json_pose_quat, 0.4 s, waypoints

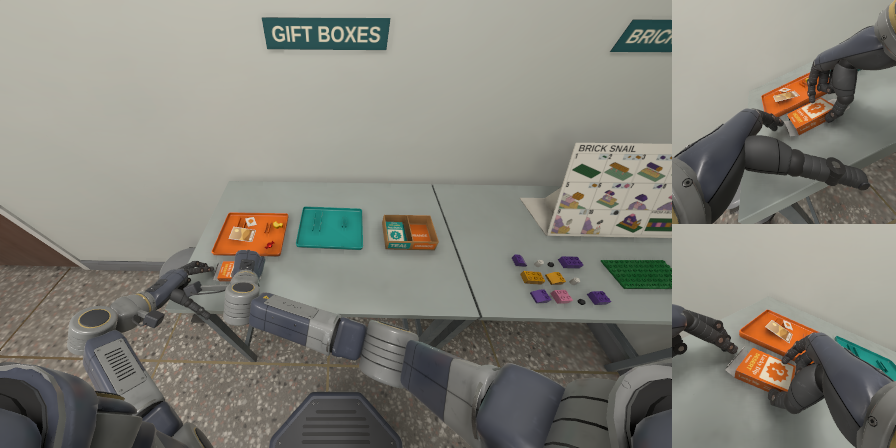R 476 277 23, 26 34 -90, 96 0 28, 29, tips 16 17 124, 16 77 125, 6 45 63, -10 43 56, -22 42 51. L 422 379 14, 26 -33 -91, -95 7 -29, 96, tips 87 23 93, 21 -106 124, 4 -106 125, -9 -37 59, -21 -38 54. Base. Head 0 49. Camera 110 2 649, 66 0 -75, 0 -100 0
{"right": {"position": [0.476, 0.277, 0.023], "rotation": [0.021, -0.672, -0.708, -0.218], "gripper": 0.029, "thumb": [0.016, 0.017, 0.124], "index": [0.016, 0.077, 0.125], "middle": [0.006, 0.045, 0.063], "ring": [-0.010, 0.043, 0.056], "little": [-0.022, 0.042, 0.051]}, "left": {"position": [0.422, 0.379, 0.014], "rotation": [0.014, 0.647, -0.731, 0.213], "gripper": 0.096, "thumb": [0.087, 0.023, 0.093], "index": [0.021, -0.106, 0.124], "middle": [0.004, -0.106, 0.125], "ring": [-0.009, -0.037, 0.059], "little": [-0.021, -0.038, 0.054]}, "base": [0.000, 0.000, 0.000], "head": [0.001, 0.849]}

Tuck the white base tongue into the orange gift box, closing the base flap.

{"right": {"position": [0.476, 0.277, 0.020], "rotation": [0.021, -0.672, -0.708, -0.217], "gripper": 0.015, "thumb": [0.016, 0.025, 0.123], "index": [0.016, 0.067, 0.124], "ring": [-0.010, 0.043, 0.055]}, "left": {"position": [0.421, 0.376, 0.008], "thumb": [0.087, 0.023, 0.092], "index": [0.021, -0.105, 0.125], "ring": [-0.010, -0.037, 0.059]}, "head": [0.003, 0.849]}
